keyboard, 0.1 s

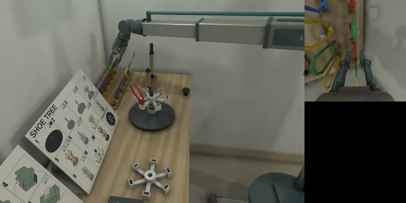R -217 601 1199, -40 92 6, -91 -40 13, 24. Base. Camera 749, 0 59 81, 100 1 0

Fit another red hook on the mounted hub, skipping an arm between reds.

> x24
